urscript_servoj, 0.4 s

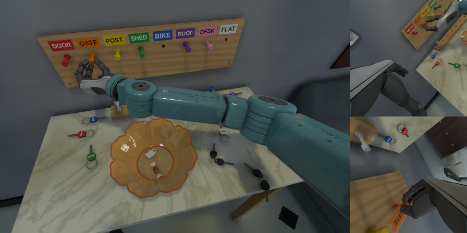R joints 75 9 -77 86 -16 -30 -32, 652 123 236, 97 15 21, -9 96 -27, 8, tips 16 33 124, 24 55 125, 6 57 125. L joints 82 92 -54 121 86 -70 23, 450 400 241, -1 0 -100, -99 15 1, 96, tips 15 12 123, 21 -106 124, 4 -106 125. Torso joints 233. Base. Head -13 49. Camera 175 -17 503, 64 -14 -75, -22 -98 0
servoj([1.3092, 0.1587, -1.3481, 1.5069, -0.2798, -0.5150, -0.5566]) # right
rq_move(233) # right
set_thumb([0.016, 0.033, 0.124]) # right
set_index([0.024, 0.055, 0.125]) # right
set_middle([0.006, 0.057, 0.125]) # right
servoj([1.4361, 1.6075, -0.9389, 2.1206, 1.4983, -1.2297, 0.3986]) # left
rq_move(0) # left
set_thumb([0.015, 0.012, 0.123]) # left
set_index([0.021, -0.106, 0.124]) # left
set_middle([0.004, -0.106, 0.125]) # left
set_torso([0.233])
set_base([0.000, 0.000, 0.0000])
set_head([-0.2193, 0.8543])

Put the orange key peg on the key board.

servoj([1.3106, 0.1563, -1.3469, 1.4985, -0.2795, -0.5111, -0.5557]) # right
rq_move(218) # right
set_thumb([0.016, 0.030, 0.124]) # right
set_index([0.024, 0.059, 0.125]) # right
set_middle([0.006, 0.061, 0.126]) # right
